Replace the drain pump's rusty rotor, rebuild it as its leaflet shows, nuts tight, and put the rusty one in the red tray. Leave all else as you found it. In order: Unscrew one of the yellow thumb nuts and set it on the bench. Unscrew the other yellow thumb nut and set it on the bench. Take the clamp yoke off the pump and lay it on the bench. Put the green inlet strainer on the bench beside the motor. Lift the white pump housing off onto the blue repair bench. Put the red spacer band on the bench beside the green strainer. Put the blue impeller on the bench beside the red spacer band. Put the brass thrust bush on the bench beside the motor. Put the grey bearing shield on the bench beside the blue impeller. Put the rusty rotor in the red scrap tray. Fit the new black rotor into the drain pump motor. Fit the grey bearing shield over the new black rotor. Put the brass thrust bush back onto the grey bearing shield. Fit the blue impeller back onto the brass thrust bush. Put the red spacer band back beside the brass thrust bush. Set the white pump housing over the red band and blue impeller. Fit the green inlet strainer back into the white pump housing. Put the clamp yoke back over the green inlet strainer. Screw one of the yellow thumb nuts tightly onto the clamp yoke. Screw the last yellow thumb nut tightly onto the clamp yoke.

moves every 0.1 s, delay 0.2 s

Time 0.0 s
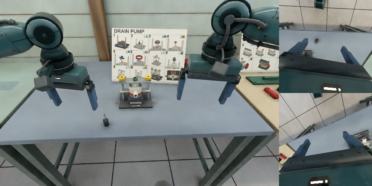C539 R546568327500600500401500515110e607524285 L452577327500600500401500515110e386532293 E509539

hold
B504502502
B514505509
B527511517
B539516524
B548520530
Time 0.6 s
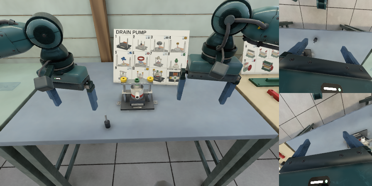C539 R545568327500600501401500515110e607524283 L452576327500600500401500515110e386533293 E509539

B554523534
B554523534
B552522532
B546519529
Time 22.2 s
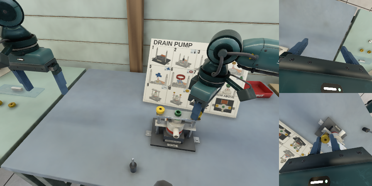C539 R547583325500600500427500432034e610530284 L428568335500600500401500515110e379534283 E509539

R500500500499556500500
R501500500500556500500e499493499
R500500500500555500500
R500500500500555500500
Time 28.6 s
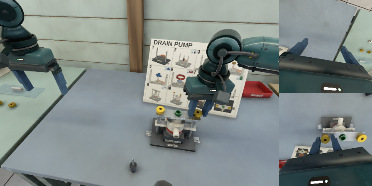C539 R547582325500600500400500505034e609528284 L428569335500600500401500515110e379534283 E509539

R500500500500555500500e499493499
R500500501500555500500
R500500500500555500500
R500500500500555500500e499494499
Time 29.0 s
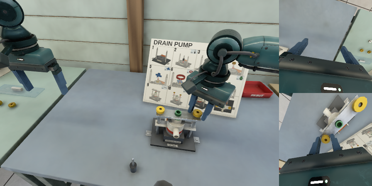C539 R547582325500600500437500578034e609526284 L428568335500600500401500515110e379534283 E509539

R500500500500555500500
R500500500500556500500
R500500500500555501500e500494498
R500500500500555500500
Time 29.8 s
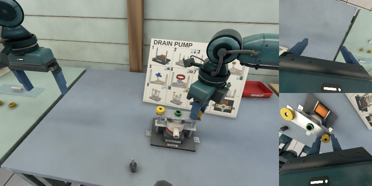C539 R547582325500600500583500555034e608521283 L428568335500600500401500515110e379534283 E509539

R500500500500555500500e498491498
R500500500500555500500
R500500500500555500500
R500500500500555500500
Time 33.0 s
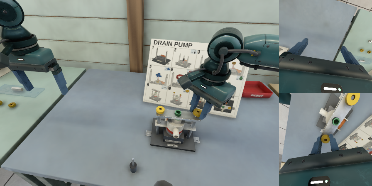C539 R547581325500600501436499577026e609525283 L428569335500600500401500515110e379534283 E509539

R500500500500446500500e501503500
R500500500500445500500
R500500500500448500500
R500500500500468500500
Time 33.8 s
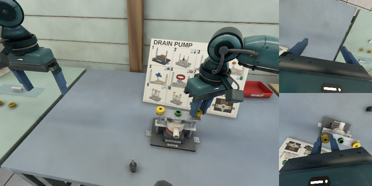C539 R547581325500600500406500466026e610529284 L428568335500600500401500515110e379534283 E509539

R507482502500502500500
R516490503500508500500
R525506504500513500500
R529517505500516500500e515505486
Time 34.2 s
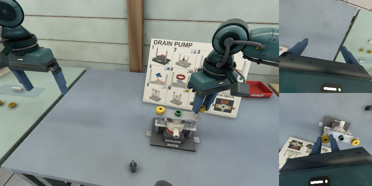C539 R549577326500600500405500469026e610528283 L428568335500600500401500515110e379534283 E509539

R529521505500517500500
R528522504500517499500
R527525504500517499500
R526526504500517500500
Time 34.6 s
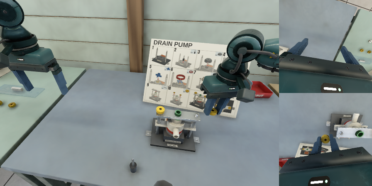C539 R561584328500600500400500493026e616530278 L428569335500600500401500515110e379534283 E509539

R524526504500518500500
R524527503500517500500
R524528504501517500500
R522528504501517500500
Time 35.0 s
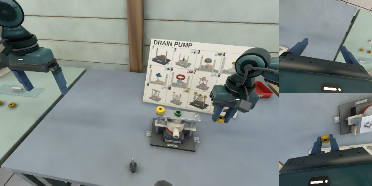C539 R572595329500600500402500519026e620535273 L428569335500600500401500515110e379534283 E509539

R520529503500516499500
R516529502500513499500
R512527501500510500500
R506521501
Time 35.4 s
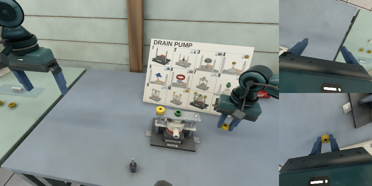C539 R582608331500600500410500543026e623541270 L428569335500600500401500515110e379534283 E509539

R501514500
R500507500
R500502500
hold
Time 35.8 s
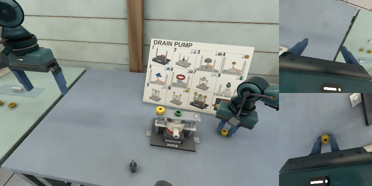C539 R584616331500600500412500548026e623545270 L428569335500600500401500515110e379534283 E509539

hold
hold
R500500500500500500513
hold
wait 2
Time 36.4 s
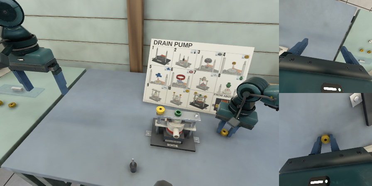C539 R584616331500600500412500548031e623545270 L428569335500600500401500515110e379534283 E509539

R500497500
R500486500500501500500e501490500
R498473500500502500500
R492466500500508500500
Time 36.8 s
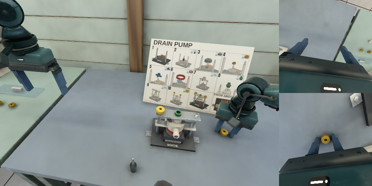C539 R584616331500600500412500548039e623545270 L428569335500600500401500515110e379534283 E509539

R486465500500514500500
R480467500500517500500
R476469500500518500500
R473472500500518500500
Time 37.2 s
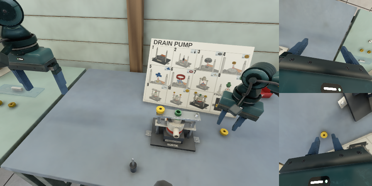C539 R581602331500600500419500558039e623538270 L428568335500600500401500515110e379534283 E509539

R470474500500518500500
R468476499500518500500
R467478499499517501500
R465480499500517501500
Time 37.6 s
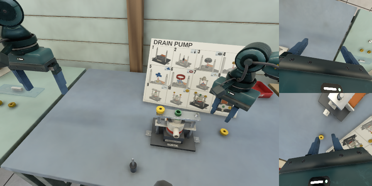C539 R569590331500600501438500578039e619533275 L428568335500600500401500515110e379534283 E509539

R465482500500518500500e480485517
R463484499500518500500
R463485499500518500500
R463487499500518501500
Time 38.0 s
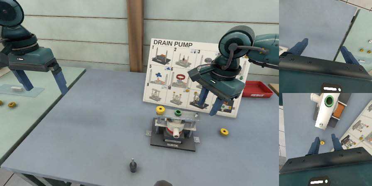C539 R554581330500600500460500592039e611528282 L428568335500600500401500515110e379534283 E509539

R462489499500518501500
R462491499500518500500
R462493500500518500500
R462497499500517501500
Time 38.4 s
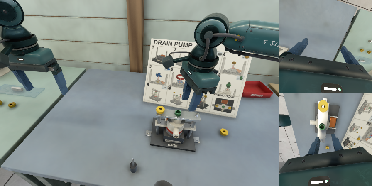C539 R538575330500600500487500599039e601523289 L428568335500600500401500515110e379534283 E509539

R466503499500515501500e474494511
R476511499500510500500
R486516500500507500500
R495512500500520500500
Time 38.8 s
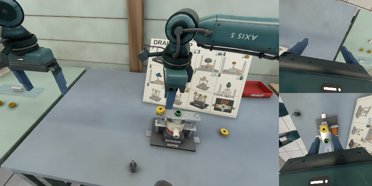C539 R522574330500600500512500599039e588520295 L428568335500600500401500515110e379534283 E509539

R499505500500537500500
R500500500500545500500
R500500500500546500500
R500500500500546500500
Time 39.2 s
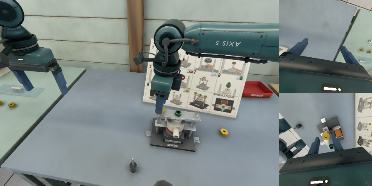C539 R518578330500600500543500590039e585521297 L428569335500600500401500515110e379534283 E509539

R500500500500546500500e499490497
R501500500500547500500
R500499500500547500500
R500500500500547500500
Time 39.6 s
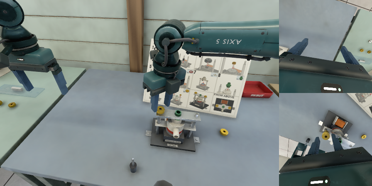C539 R518579329500600500591500542039e585518296 L428569335500600500401500515110e379534283 E509539

R500500500500546500500
R500500500500546500500
R500500500500543500500e497489496
R500500500500527500500
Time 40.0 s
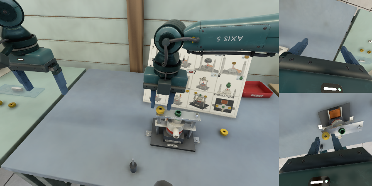C539 R518579330500600500596500474039e584514295 L428569335500600500401500515110e379534283 E509539

hold
hold
hold
R500505500
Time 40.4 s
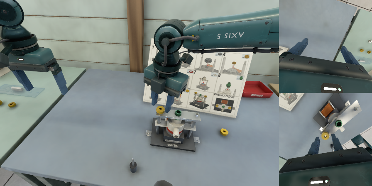C539 R518578329500600500577500436039e583511294 L428568335500600500401500515110e379534283 E509539

R500510500
R501512500
R501510500
R500506500
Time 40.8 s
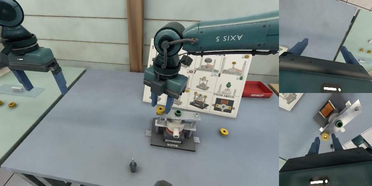C539 R518580330500600500577500437039e583512294 L428568335500600500401500515110e379534283 E509539

hold
R500500500
R500500500500500500461
hold
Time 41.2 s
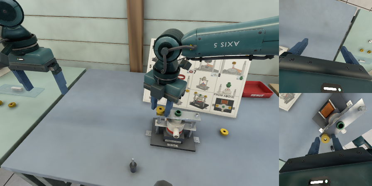C539 R518583330500600500578500437039e583513295 L428568335500600500401500515110e379534283 E509539

hold
hold
hold
hold
